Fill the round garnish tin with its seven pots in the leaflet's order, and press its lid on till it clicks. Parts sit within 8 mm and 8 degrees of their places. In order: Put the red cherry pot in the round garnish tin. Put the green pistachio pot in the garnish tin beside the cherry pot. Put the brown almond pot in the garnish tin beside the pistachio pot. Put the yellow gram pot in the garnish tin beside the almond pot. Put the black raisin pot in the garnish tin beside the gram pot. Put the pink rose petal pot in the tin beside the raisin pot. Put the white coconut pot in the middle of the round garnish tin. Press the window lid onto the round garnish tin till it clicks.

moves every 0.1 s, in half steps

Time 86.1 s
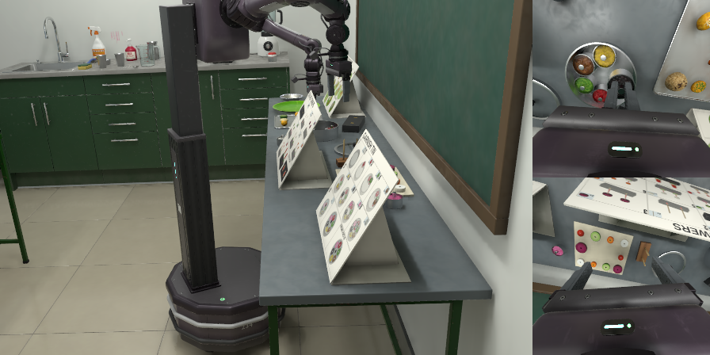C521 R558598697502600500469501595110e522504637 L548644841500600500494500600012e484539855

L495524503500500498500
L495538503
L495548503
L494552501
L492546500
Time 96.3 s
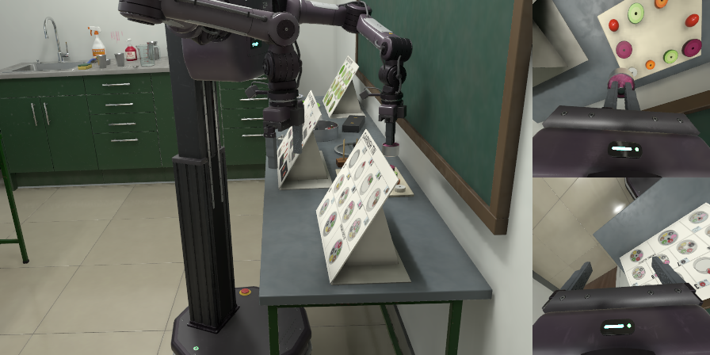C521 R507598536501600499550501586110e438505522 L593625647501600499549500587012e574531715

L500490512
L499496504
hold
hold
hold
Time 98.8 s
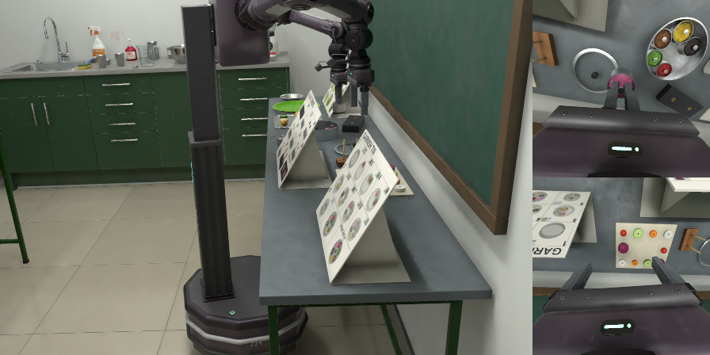C521 R569598650502600500489500599110e521505599 L571624792501600500488500599012e515531835

hold
hold
hold
hold
hold
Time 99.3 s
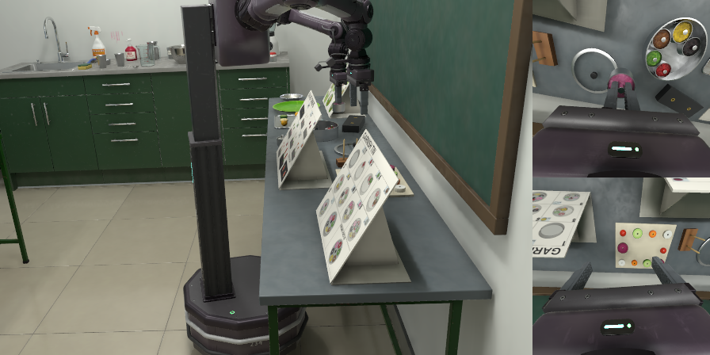C521 R568598651502600500489501599110e521505599 L570624793501600500487500599012e515531836

hold
L496502509500504500500
L493508523500508500500
L487516542500514500500
L483522560500522500500
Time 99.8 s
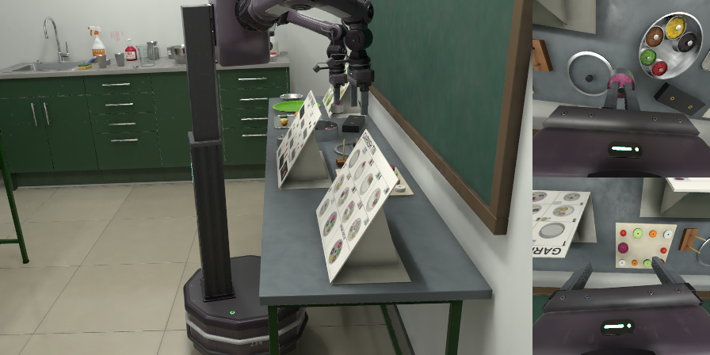C521 R569598651502600500489500599110e521505599 L569627799500600500496500600012e512531837

L482528576500526500500
L480534584500530500500
L478536587500532500500
L478534587500532498500e474498515
L478534585500532498500e479496512
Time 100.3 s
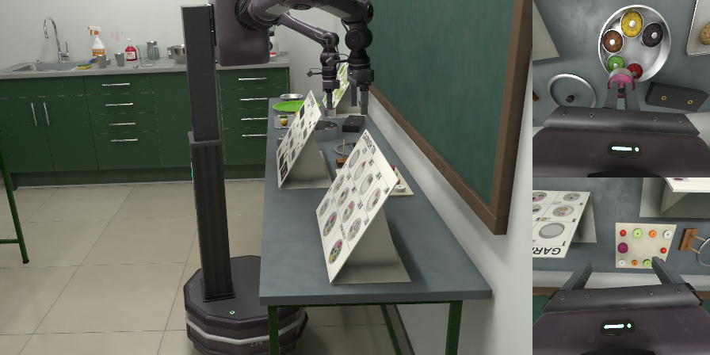C521 R569598651502600500489501599110e521505599 L564637823500600500526500597012e502531843

L480532584500532500500
L482530576502528500500
L482526566502524500500
L487516544500518500500
L493508525500510500500
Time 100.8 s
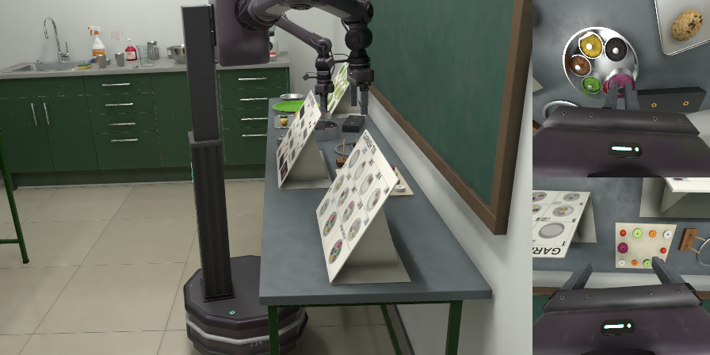C521 R569598651502600500489501599110e521505599 L560644840500600500547500588012e498532845

L496502511
hold
hold
hold
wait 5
L499498496
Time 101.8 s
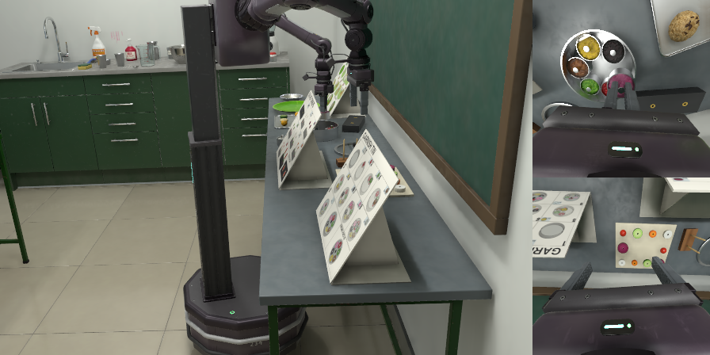C521 R569598651502600500489501599110e521505599 L560644841500600500547500588012e498532845

hold
hold
hold
L498510502
L500522502500502498500
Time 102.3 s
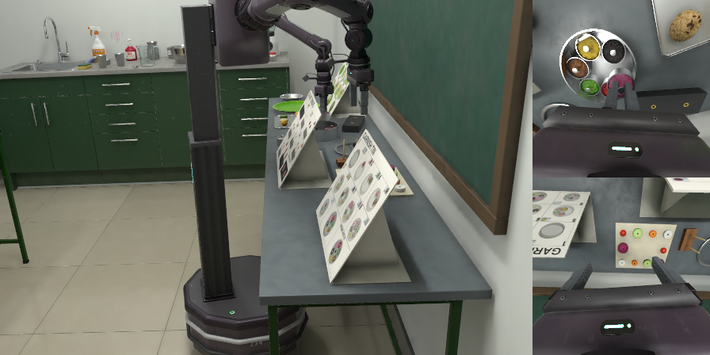C521 R568598651502600500489501599110e521505599 L560646841500600500547500588012e499533845

L500528502
L500530502
L500530500
L498530500
L498532500
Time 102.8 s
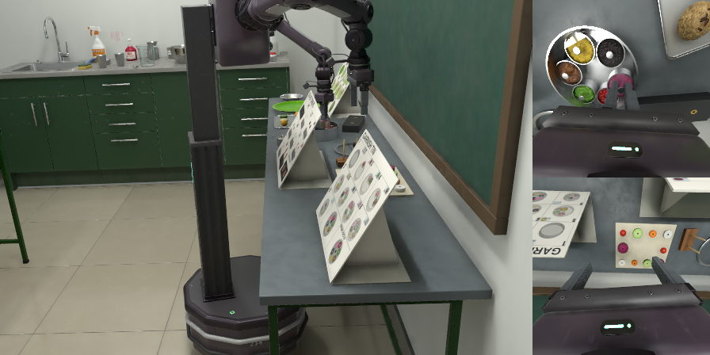C521 R569598651502600500489501599110e521505599 L560655841500600500548500588012e502537842

L498536502
L500530502
L500522502500500500514
L500510500
hold
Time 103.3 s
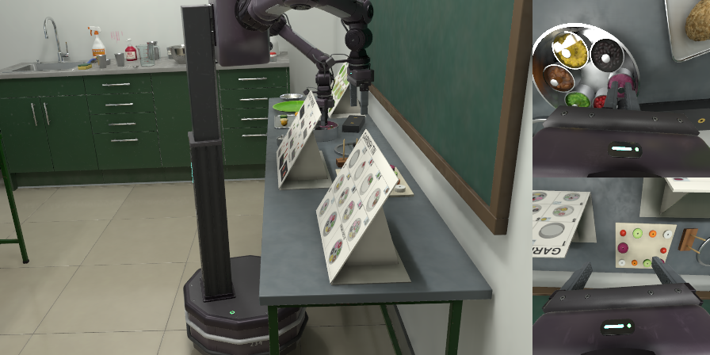C521 R569598651502600500489501599110e521505599 L560661842500600500548500588012e504542840

hold
L498500500
hold
L498496500
L498484500e504488501
L496470499
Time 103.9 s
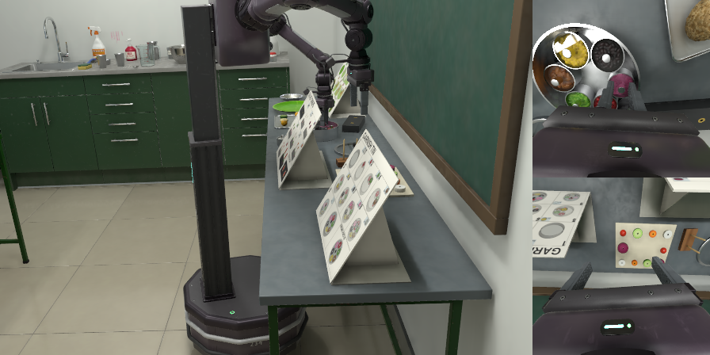C521 R569598651502600500489501599110e521505599 L561660842500600500548500588026e504540840

L488450491
L473436480
L447454460
L424480443500500500503
L413494435
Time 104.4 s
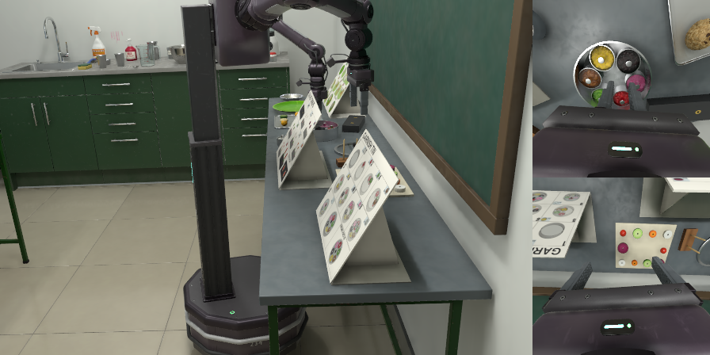C521 R569598651502600500489501599110e521505599 L552649835501600500548499588026e492533847

L414498433e458490514
L416500433
L416500433
L414500433
L415498435
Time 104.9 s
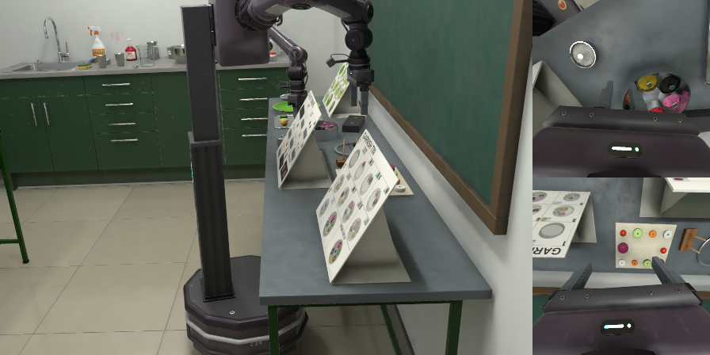C521 R569598651502600500489501599110e521505599 L529649817501600500548499588029e480532850

L421498439
L431500447
L449500461
L468500477
L486500489
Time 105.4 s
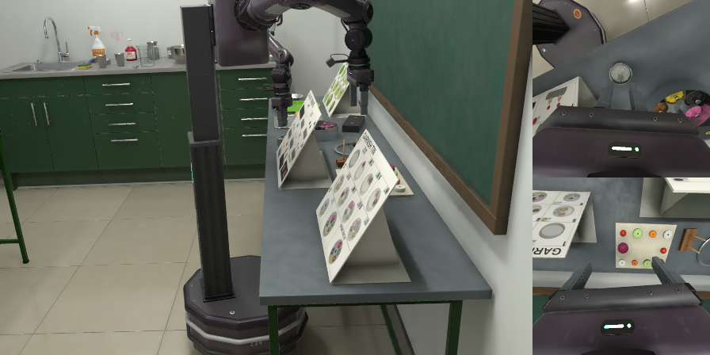C521 R568598651502600500489501599110e521504599 L510649802501600500548499588029e474533851

hold
hold
hold
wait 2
L498500502
hold
